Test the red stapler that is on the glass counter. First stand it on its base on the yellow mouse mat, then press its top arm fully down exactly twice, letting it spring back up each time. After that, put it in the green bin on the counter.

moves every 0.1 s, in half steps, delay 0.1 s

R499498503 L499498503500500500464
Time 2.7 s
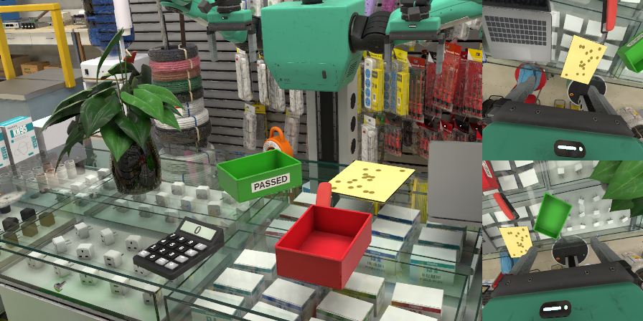C521 R485568601499600500412499548110e443525684 L598577573500600500413500548110e673539626

L486506497500498500500
L467518487500496500500
L446530476500494500500
L428540468500492500500
L418548465498490501500e429496448
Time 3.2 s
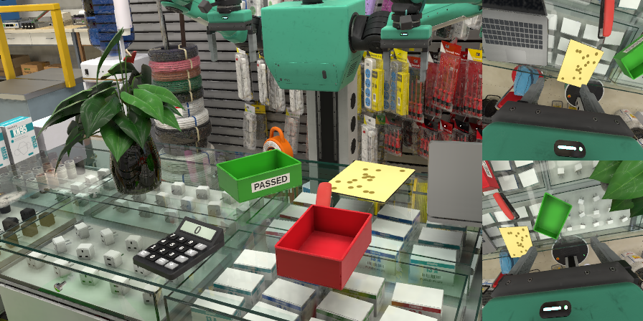C521 R485568601499600500412499548110e443525684 L590582569500600501411500546074e668537623

R500498504 L417548463498490501500
L419550463498490501500
L419548463498490501500
L420552465498490501500
L420554465498490501500
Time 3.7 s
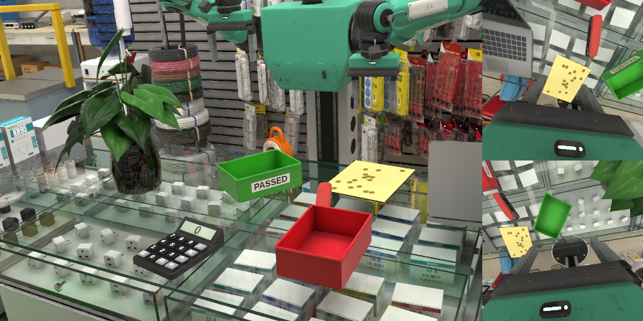C521 R485568601499600500412499548110e443525684 L569596558500600501407500537074e649536611

L422558466498490501500e411512464
L425562467498490501500e412520466
L430566469498490501500e415528469
L435572470498490501500e416534472
L440576472498490501500
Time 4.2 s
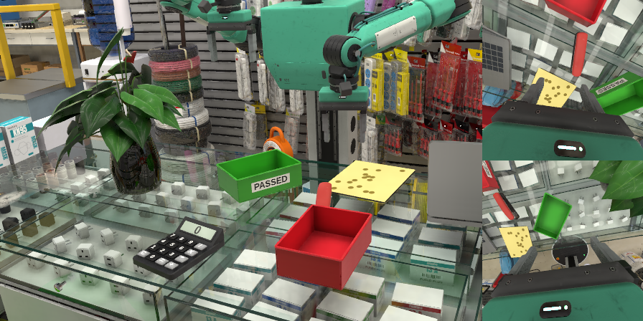C521 R485568601499600500412499548110e443525684 L549613549500600501404500529074e627540601

L443580475498490501500
L453576478498490501500
L464564484498492501500
L477540492
L490514497
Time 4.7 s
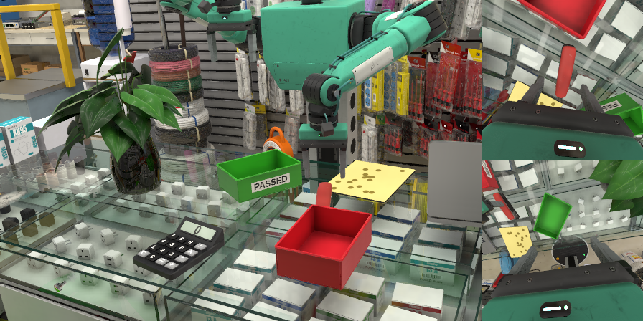C521 R485568601499600500412499548110e443525684 L537632543500600501402500521074e610551597

R500498504 Le487498501
hold
hold
L499498503
hold
hold
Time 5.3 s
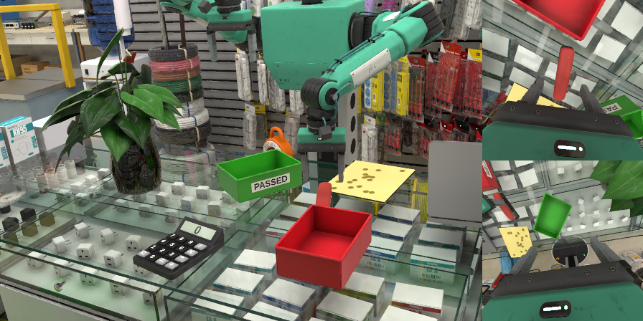C521 R485568601499600500412499548110e443525684 L536633543500600500402500521074e608552596

L500494504
hold
L500496504
hold
hold
L499526503
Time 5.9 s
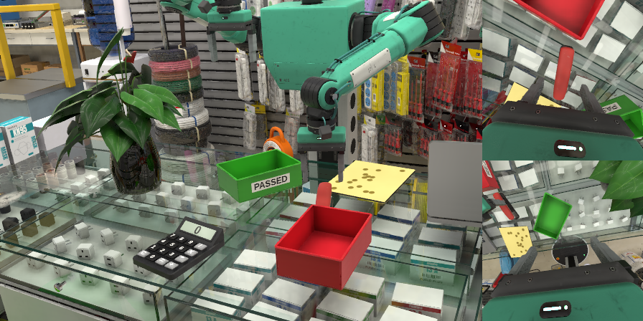C521 R485568601499600500412499548110e443525684 L536633543500600500402500521074e609551597

L499556503
L501580502
L500582500
L501568502e477538496
L499540503e482524498
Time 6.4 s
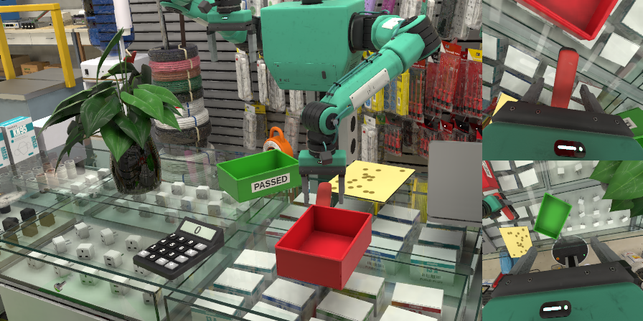C521 R485568601499600500412499548110e443525684 L536650543500600501402500521074e607560595

L499516503
hold
hold
L501496502500500500460
L501496502499500498460
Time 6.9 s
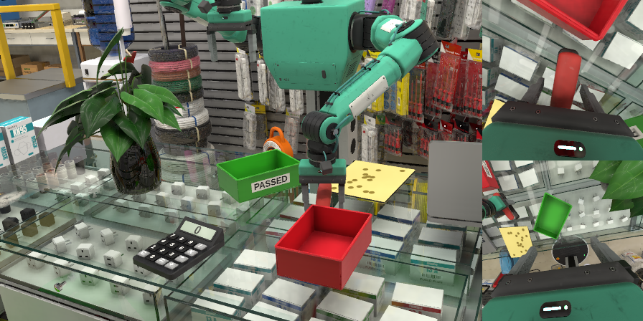C521 R485568601499600500412499548110e443524684 L536653542500600500402500521074e605563595

L501498502497500499460
L499498503498500501460
L500498504500500500465
hold
hold
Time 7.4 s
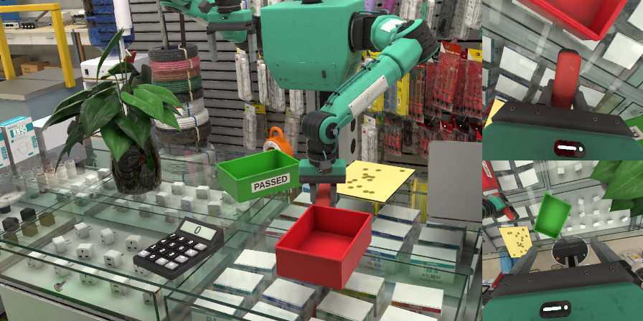C521 R485568601499600500412499548110e443524684 L536653542500600500402500521035e605562595

hold
L502470506
L506442510
L519420527498506501500e539452506
L537424550500514500500e560444511
L555446569500518500500e578456513
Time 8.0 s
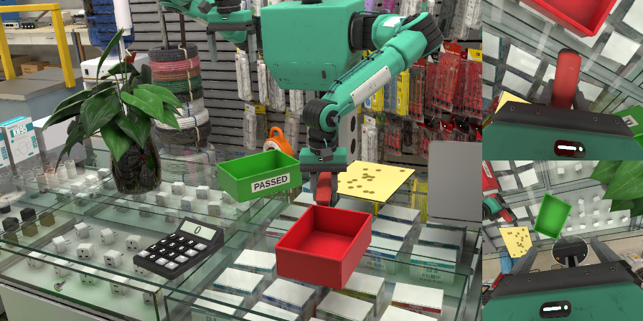C521 R485568601499600500412499548110e443525684 L537644545500600499403500522035e610556596

L564472582502520499500e591486514
L569492589502520499500e596506516
L569496589503520501500
L567498590503518501500
L567500590502518499500
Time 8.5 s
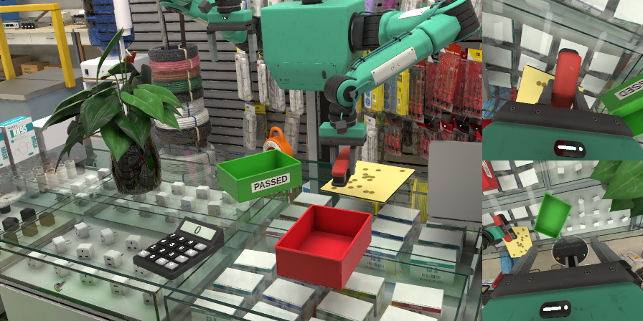C521 R485568601499600500412499548110e443525684 L554637565500600499408500539035e635551601

L567510590501520497500
L565520584502520499500e574530529
L553530570502516499500e556536523
L540534553500512500500e539528517
L520522531500508500500
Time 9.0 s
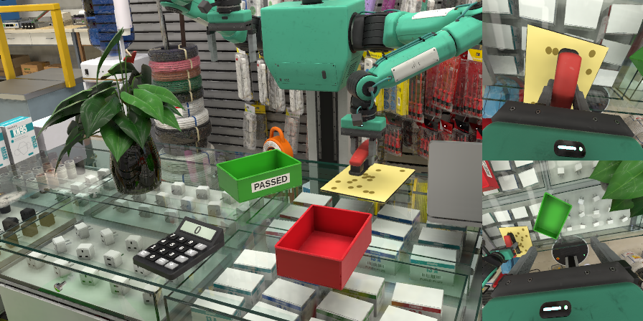C521 R485568601499600500412499548110e443525684 L570642585500600500415500553035e656556608

hold
hold
hold
L499516503
L501534502
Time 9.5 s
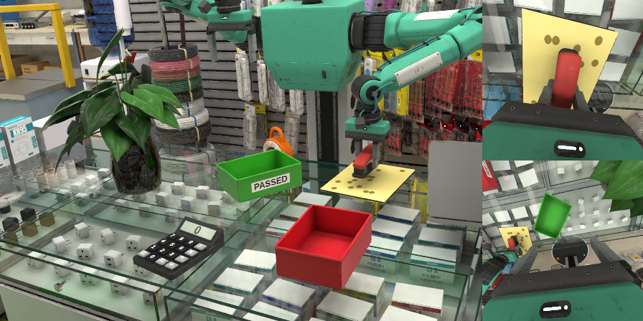C521 R485568601499600500412499548110e443525684 L573645589500600500417500556035e658558610

L501538502
L499526503
L500512504
hold
hold
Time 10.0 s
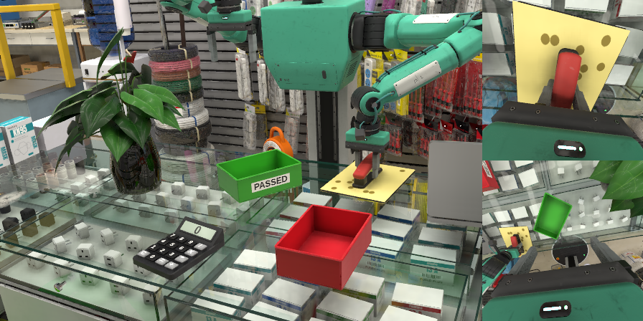C521 R485568601499600500412499548110e443525684 L573653589500600500417500556035e657561608

hold
L499500503500500500529
hold
hold
hold
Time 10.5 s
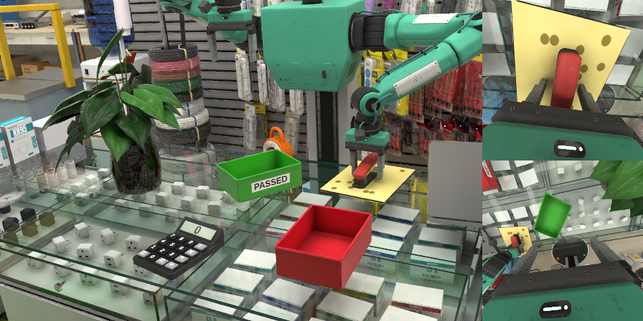C521 R485568601499600500412499548110e443525684 L573653589500600500417500556064e656561608

L501494502
L501478502
L499458503
L500436504
L503424507500500500460e513474512
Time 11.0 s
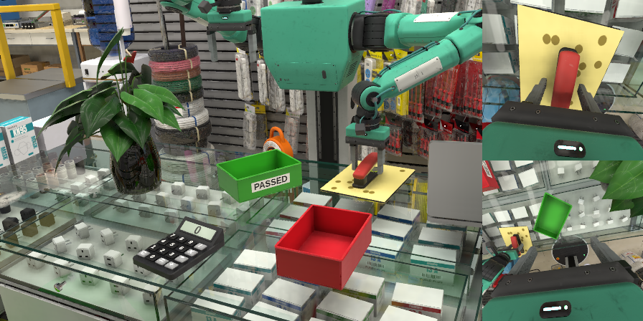C521 R485568601499600500412499548110e443525684 L573647589500600500417500556064e658560609

L517434528500500500460e525478520
L530454549500500500460
L533478552500500500461
L527494543
L515500527
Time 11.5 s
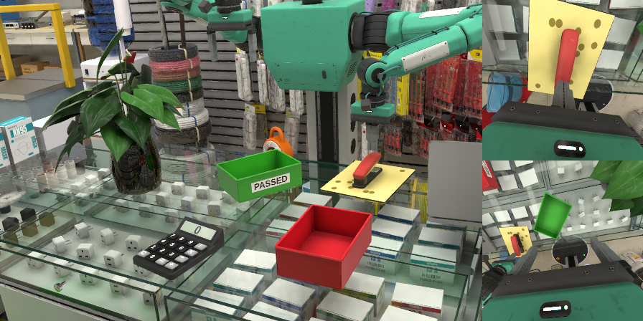C521 R486568601499600500412499548110e443525684 L579635597499600500417500556000e667557616

hold
hold
hold
hold
L501512502
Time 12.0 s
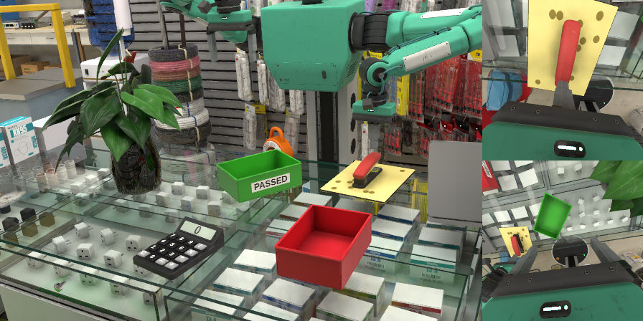C521 R485568601499600500412499548110e443525684 L580636599500600500417500556000e669558617

L501524504
L501532504
L499532503
L499532503
L499530503e495520493
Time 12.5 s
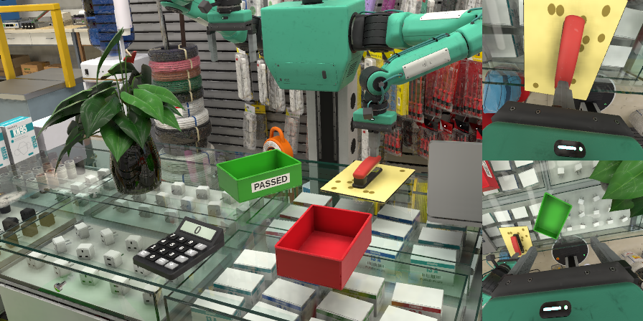C521 R485568601499600500412499548110e443525684 L580643600500600500417500556000e668559616

L500520500e499518496
L499504503500500500510
L498502501500500500505
hold
hold
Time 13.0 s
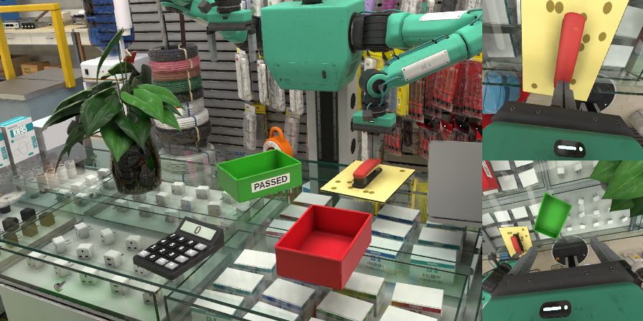C521 R485568601499600500412499548110e443525684 L580644600500600500418500557000e668560616

L500500500
L500496500
L501484497
L501470497
L501462497
L501466497
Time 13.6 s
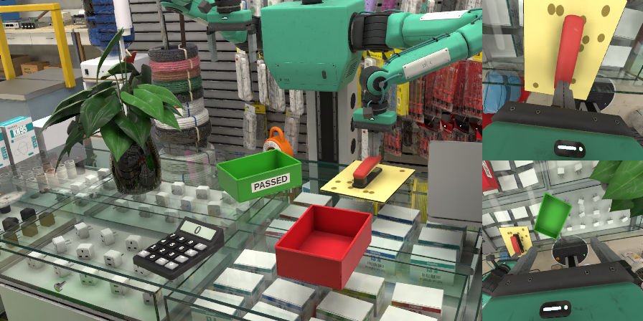C521 R485568601499600500412499548110e443525684 L580641599500600500418500557000e668560616

L499476498
L500492500
L499512503
L500524504
L500530504
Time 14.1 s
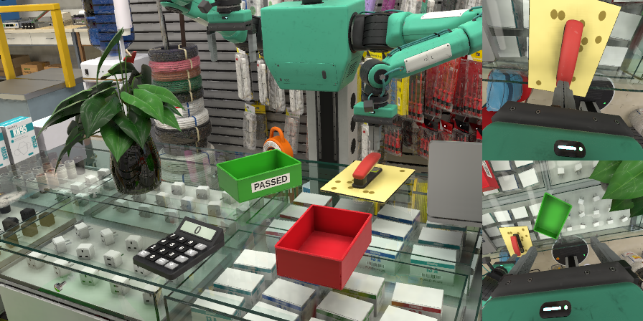C521 R485568601499600500412499548110e443525684 L581638599500600500417500556000e669559617

L501532502
L501530502
L500528500e486502491
L498518501
hold
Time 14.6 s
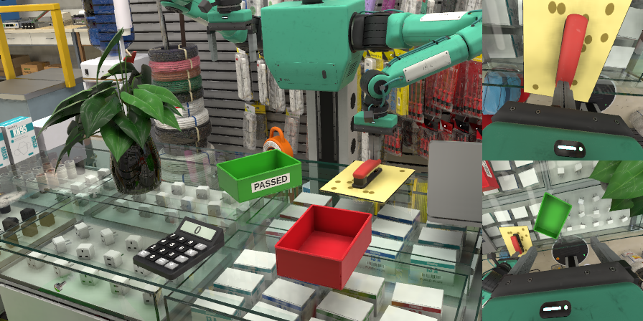C521 R486568602499600500412499548110e443525684 L581644599500600500417500556000e668561616

hold
hold
L500496500
L497474497502500499540
L483454479499500498540
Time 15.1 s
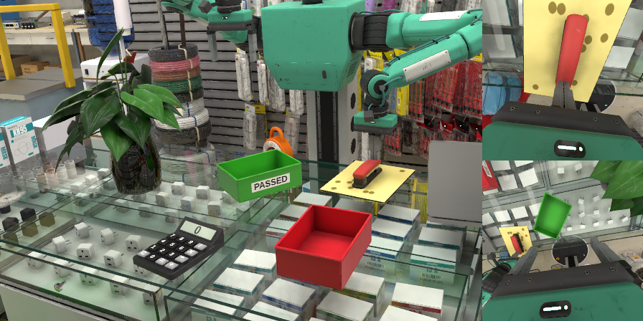C521 R485568601499600500412499548110e443525684 L581644599500600500417500556000e668560616

L472450461499498498540
L466468457500500500540
L470484460498500501533
L482496477498500501500
hold
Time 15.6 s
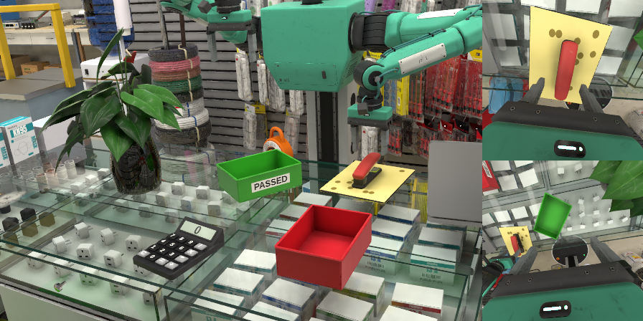C521 R485568601499600500412499548110e443525684 L575636590500600500417500556074e662557612

hold
hold
L496522501e488502492
L495548498e477508485
L495564498e476516483
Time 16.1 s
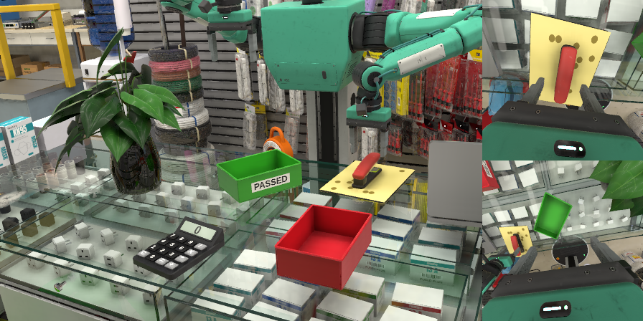C521 R486568601499600500412499548110e443525684 L574637589500600500417500556074e661557611

L496564500e479520485
L496552501
L496534501
L499516503
hold
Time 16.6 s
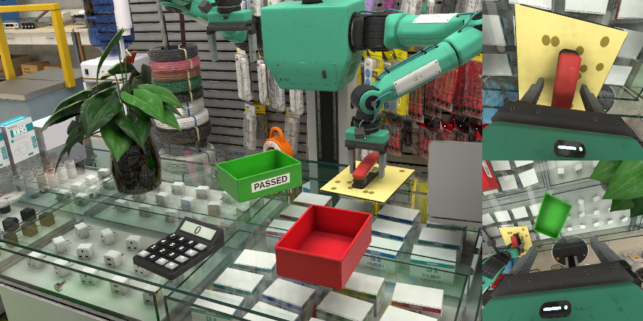C521 R485568601499600500412499548110e443525684 L573652588500600500417500556074e656561608

hold
L499496503500500500460
L498496501500500500460
L498498501500500500460
L499498503500500500462
